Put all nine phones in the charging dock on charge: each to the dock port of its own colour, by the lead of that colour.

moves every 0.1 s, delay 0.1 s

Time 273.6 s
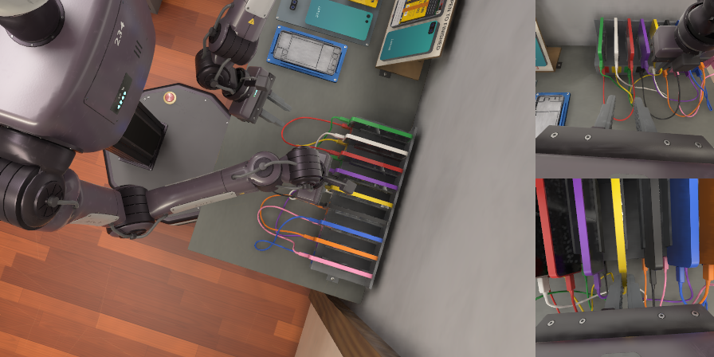C584 R533811278526596491470499405007e432761261 L511790315567568470459500409028e520702389

R510499495
R506499497
R504499497
R502499498
hold
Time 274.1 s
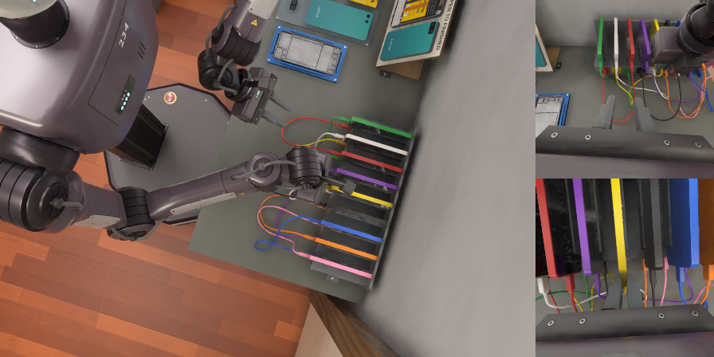C584 R533811278527596491469500405007e431761260 L512790315567568470459500409028e521702389

hold
R503499498500500498510
hold
hold
hold
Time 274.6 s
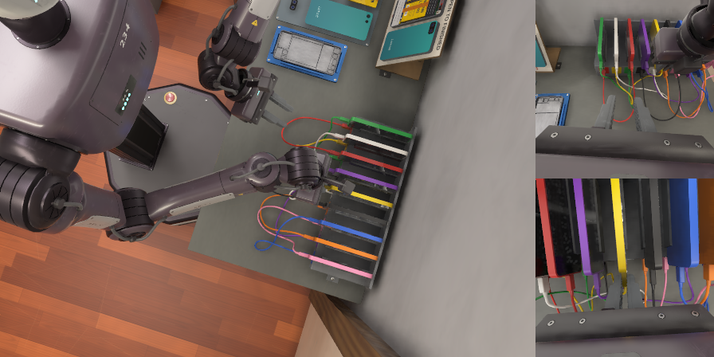C584 R533811278528596491470500405007e430762260 L512790315567568470459500409028e521702389

hold
hold
R497498500
R495494501
R493489501
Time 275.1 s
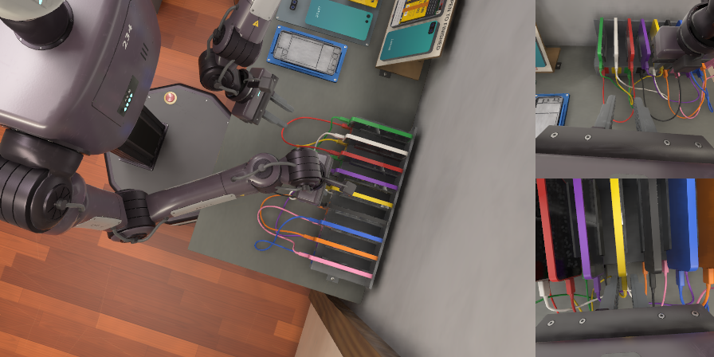C584 R534811277529595491469500405017e430762260 L512790315567568470459500409028e521702389

R489481501499499498500
R483474500499498495511
R474471495498496488500
R467473492497493482500
R460477490497493480500
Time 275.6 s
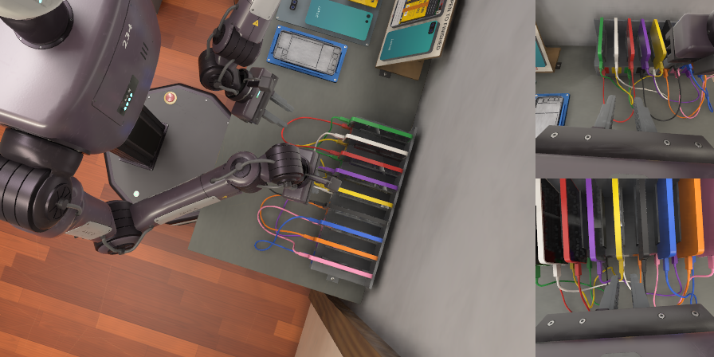C584 R526800277539592490473501404017e421762251 L512790315567568470459500409028e521702389

R457481490497494479500e461472434
R457487490496497482500e481465438
R458493489496500486500
R467497489496502491500
R477499493497503494500
